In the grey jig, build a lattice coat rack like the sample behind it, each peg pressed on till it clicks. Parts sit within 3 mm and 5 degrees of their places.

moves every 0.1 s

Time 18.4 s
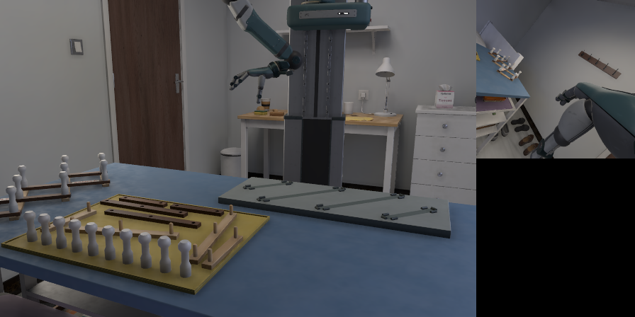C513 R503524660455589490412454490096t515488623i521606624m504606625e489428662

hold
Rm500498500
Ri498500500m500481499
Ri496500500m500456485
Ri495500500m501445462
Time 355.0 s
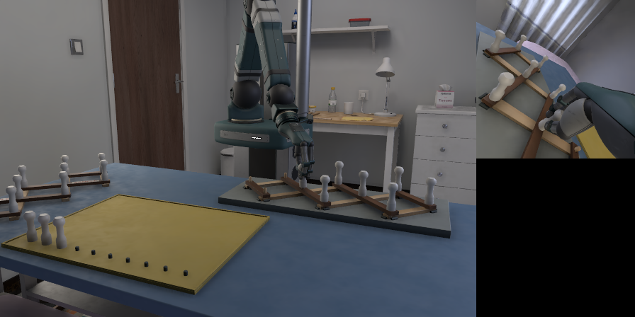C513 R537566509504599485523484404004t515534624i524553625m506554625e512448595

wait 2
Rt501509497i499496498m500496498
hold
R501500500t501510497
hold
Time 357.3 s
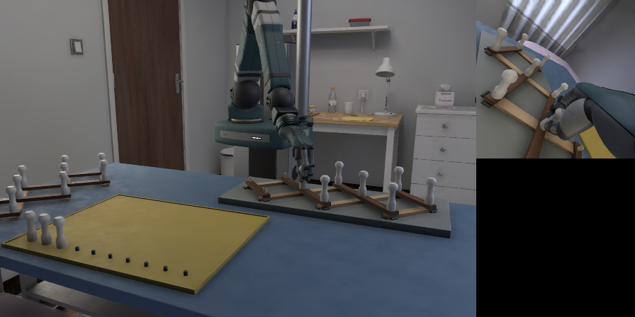C513 R537568509504599484524484404005t515534624i524553626m506555625e513449594

Rt500496500i500504500m500505500
R500500500t500489500i502515500m500514500
Rt500485500i500516500m500514500
Rt500489500
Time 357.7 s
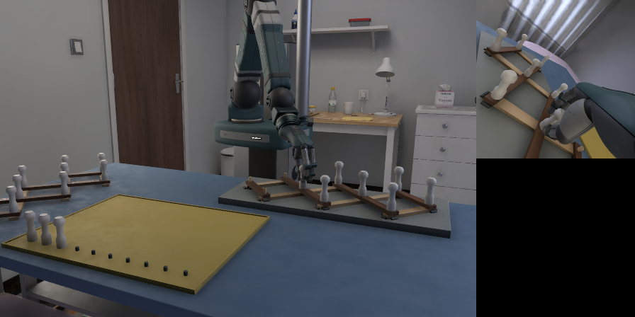C513 R537567509504599484524483404028t515524624i525566626m506567625e513449594

Rt500498500
Rt500503500
R500498500
R500488500
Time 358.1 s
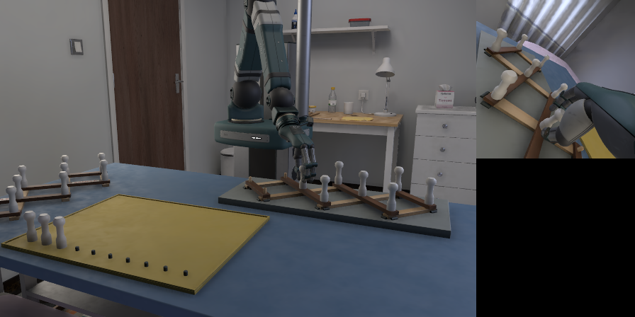C513 R537567509504599484524483404034t515522624i524571625m506571625e513448594

R499476499
R495468493499501500500
R489468484499503500500
R479478471498506499500
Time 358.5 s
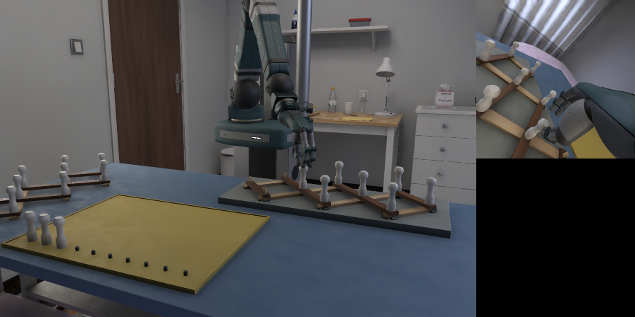C513 R535556506504598483522482404034t515523624i524571625m506571625e510445600

R471490461497508499500
R465498457497508500500
R462500457497508500500
R459500459496508500500
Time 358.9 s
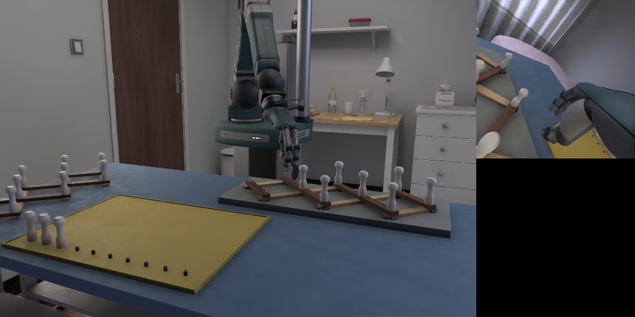C513 R522553488502598479511479403033t515523624i524571625m506571625e507449592

R457500461496508500500
R456500463497508500500
R455500465497508500500
R453500466496508500500
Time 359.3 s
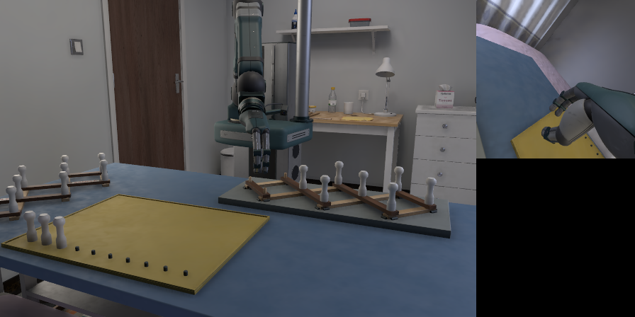C513 R505553472500597475499475403033t515523624i524571625m506571625e502455583

R451501468496508500500
R450501470496508501500
R450500472497507501500
R449500474497507501500
